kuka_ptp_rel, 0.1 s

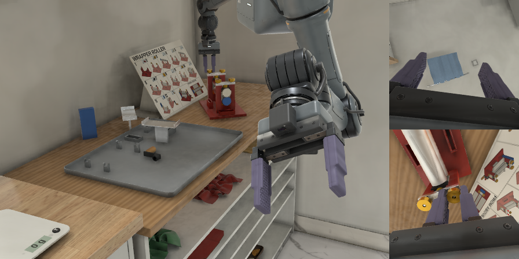R joints 127 111 -138 47 -73 -1 127, 87 -813 1015, 0 1 -100, 100 -9 0, 24. L joints -20 0 66 134 0 -70 -10, 161 703 1208, 19 82 -54, -77 47 44, 94. Torso joints 626. Base. Camera 331 1212 1499, -8 -93 -35, -99 10 -4

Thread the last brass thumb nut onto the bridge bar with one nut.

R: PTP_REL {A1 -0.86, A2 0.71, A3 1.38, A4 0.87, A5 0.25, A6 -0.54, A7 0.01}
R: GRIP(38.1)
L: PTP_REL {A1 0.04, A2 -0.04, A3 0.07, A4 0.01, A5 -0.08, A6 0.00, A7 -0.01}
